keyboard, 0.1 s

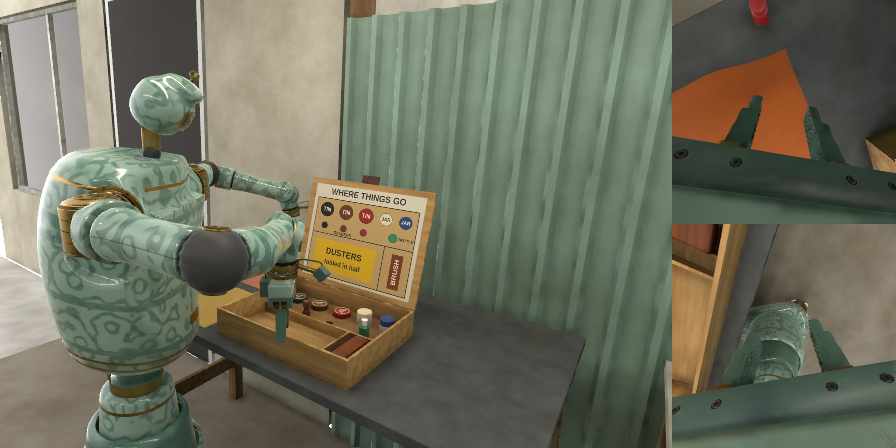R -97 439 855, 1 100 0, 3 0 -100, 53. L -124 478 1603, 22 97 6, 31 -1 -95, 47. Base. Camera 599, 1 23 97, 100 -4 0

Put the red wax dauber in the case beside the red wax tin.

L> d11 f2 w13 q2
